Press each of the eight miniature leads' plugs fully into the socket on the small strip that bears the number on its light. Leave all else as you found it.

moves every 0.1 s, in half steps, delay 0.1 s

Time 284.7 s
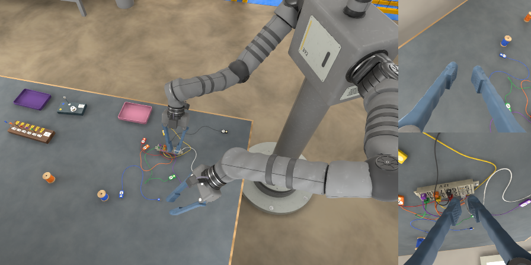C557 R471747386489588454597500478013e540715466 L476710317427564476468500595026e598639309

R502480513498500501511 L490514512503510490510e486504506
R506458527494500500500 L476532524506520481500e468508515
R509428547491500501500 L457558544507530469500e436512533
R512410556489498501500 L445578558507534464500
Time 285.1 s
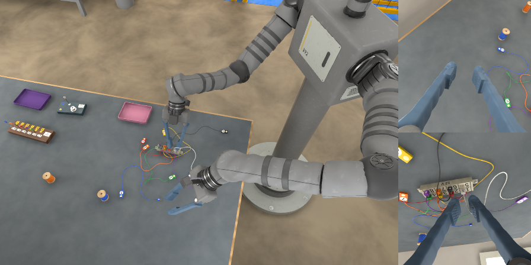C557 R472740390489586451597500477024e541718468 L472716320433572485478500598036e593640311

R510414549489498503500 L438592567505536464500
R506436535489498501500 L438598567503536463500
R503466518 L443604562502534465500
L450606556501532469500
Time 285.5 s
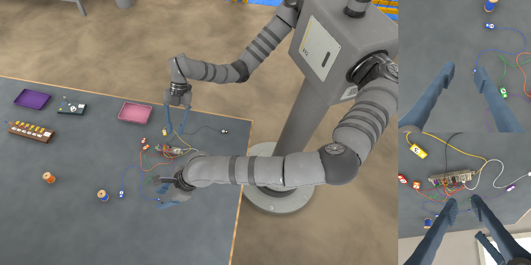C557 R473728397488583445598500478024e541719470 L461733332450587500500500600036e573650325

R501496502 L466590542500522479500
L480568523497514489500
L493536508497506495500
L498516501
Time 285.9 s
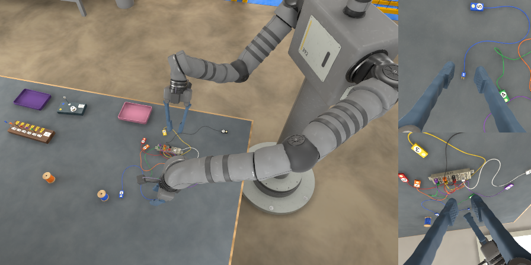C557 R474727398488583445598499478024e541719470 L457747338460591505511500599036e562661336

hold
hold
hold
L498504499499502502479
L498510499
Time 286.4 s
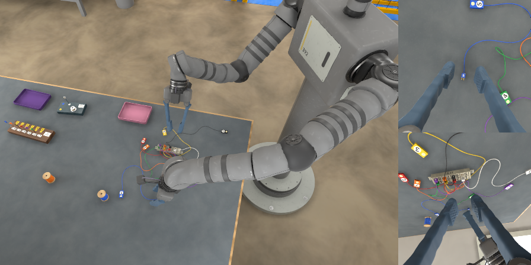C557 R474727398488583445598499478024e541719470 L456747338459591505512500599036e562661337

L498518501
L498524501500502500500
L499524502
L500524500
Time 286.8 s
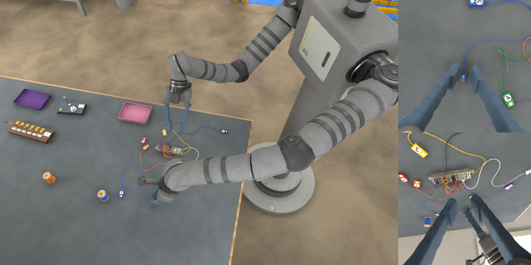C557 R474727398488583445598499478024e541719470 L456751338459591505513500599015e562664338

L500522500
L500518500
L500510500
hold
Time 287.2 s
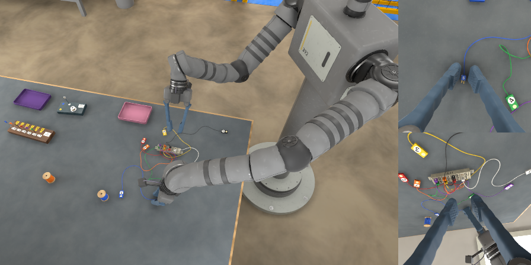C557 R474727398488583445598499478024e541719470 L456754338459591505513500599015e561666338

hold
L500510500500500500493
hold
hold
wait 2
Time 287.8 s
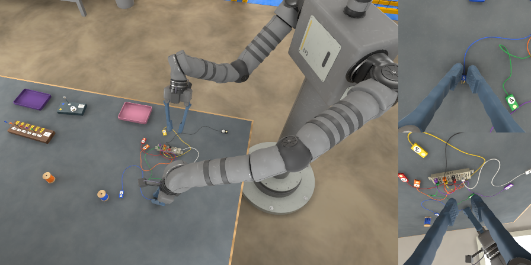C557 R474727398488583445598499478024e541719470 L456754338459591505513500599007e561666338

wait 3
L500500500
L500490500
L501474504
L503454509
L509436524
